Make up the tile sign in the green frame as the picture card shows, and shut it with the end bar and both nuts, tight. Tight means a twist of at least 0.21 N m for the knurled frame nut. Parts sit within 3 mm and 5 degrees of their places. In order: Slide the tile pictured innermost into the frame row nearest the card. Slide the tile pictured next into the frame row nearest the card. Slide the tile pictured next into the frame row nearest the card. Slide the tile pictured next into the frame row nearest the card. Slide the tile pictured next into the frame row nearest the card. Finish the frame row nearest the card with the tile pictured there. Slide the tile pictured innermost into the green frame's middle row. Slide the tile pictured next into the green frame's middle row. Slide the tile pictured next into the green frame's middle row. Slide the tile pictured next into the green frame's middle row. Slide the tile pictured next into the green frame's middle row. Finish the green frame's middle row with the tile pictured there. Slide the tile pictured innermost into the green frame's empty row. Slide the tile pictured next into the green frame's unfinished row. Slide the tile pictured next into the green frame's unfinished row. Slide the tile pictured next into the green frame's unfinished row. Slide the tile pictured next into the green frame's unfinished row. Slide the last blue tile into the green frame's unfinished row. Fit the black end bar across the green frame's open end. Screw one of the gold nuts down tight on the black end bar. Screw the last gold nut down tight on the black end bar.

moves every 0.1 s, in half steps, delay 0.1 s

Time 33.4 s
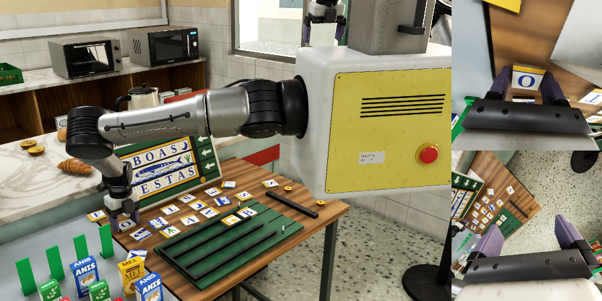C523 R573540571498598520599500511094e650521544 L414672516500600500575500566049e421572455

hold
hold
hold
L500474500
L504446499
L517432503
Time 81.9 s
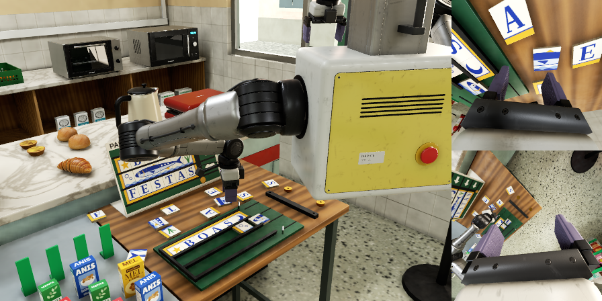C523 R573540571498598520599500511094e650521544 L495663545500600500475500597060e439592491

L483518522501478502500
L493512507
L498506501
L500502500500500500500
hold
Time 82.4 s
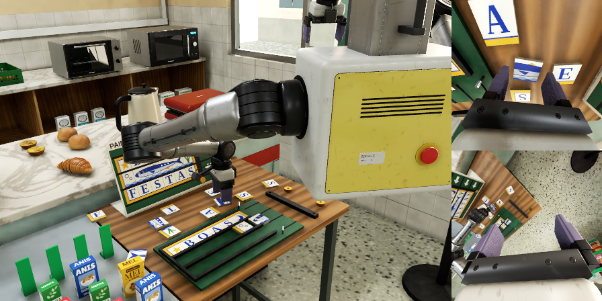C523 R573539571498598520599500511094e650521544 L492666549500600500460500592060e440593492

hold
hold
L500514500
L501528502
L502528499
L500518500502500499479
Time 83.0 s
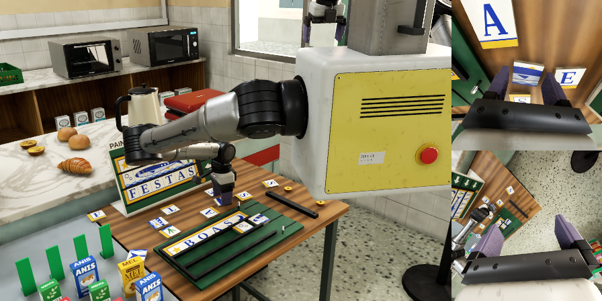C523 R574540571498598520599500511094e650521544 L492671549500600500460500592060e441595492

L500510500
L500506500
hold
hold
hold
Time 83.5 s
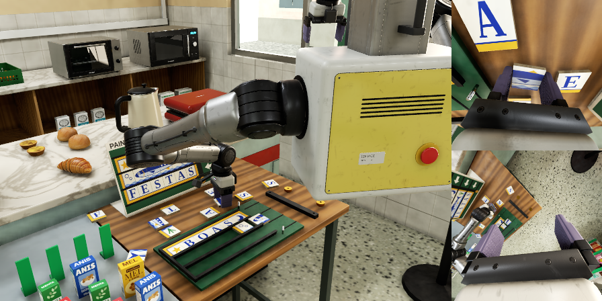C523 R573540571498598520599500511094e650521544 L492672549500600500460500592049e442596492

hold
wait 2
L500472500
L507446495500506500500
L531442481500528500500
L560456463498554501500e503484515
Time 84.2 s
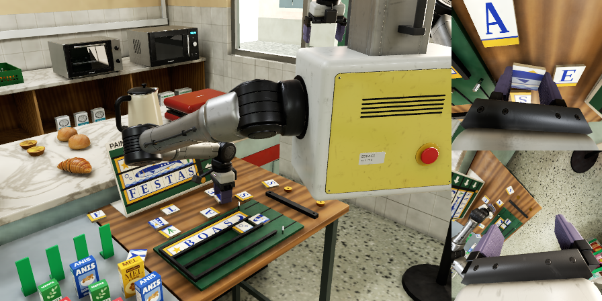C523 R573539571498598520599500511094e650521544 L493665548500600501464500593048e440593491

L590476447498576501500e516496526
L606492438499590498500e527506535
L611500432499598498500
L608504434499596498500
L592516443500582500500
